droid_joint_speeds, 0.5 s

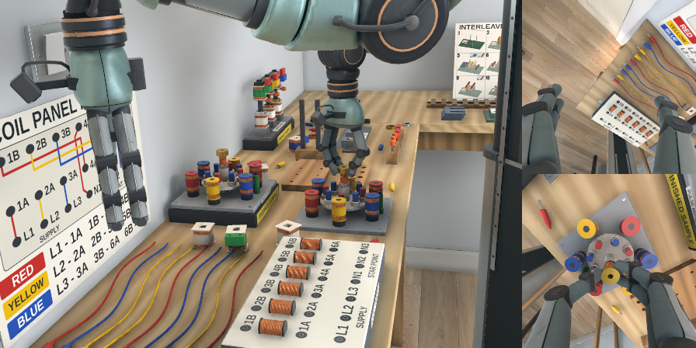R joints -55 17 128 11 -73 77, 121 -281 905, -1 1 -100, 41 -91 -1, 16, tips 0 -17 145, 12 16 146, -12 17 146. L joints 39 -14 69 -11 -109 95, 599 129 1081, 0 0 -100, 0 -100 0, 126, tips 0 75 145, 12 -74 147, -12 -74 147. Torso joints 915. Base. Camera 642 730 1288, -30 -90 -32, -94 34 -5

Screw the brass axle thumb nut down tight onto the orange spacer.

[0.01, -0.01, 0.00, -0.01, -0.01, 2.06, 0.99, 0.000, 0.000, 0.000, 0.000, 0.000, 0.000, 0.000, 0.000, 0.000, 0.00, 0.00, 0.00, 0.00, 0.00, 0.00, 0.00, 0.000, 0.000, 0.000, 0.000, 0.000, 0.000, 0.000, 0.000, 0.000, 0.000, 0.000, 0.000, 0.000]
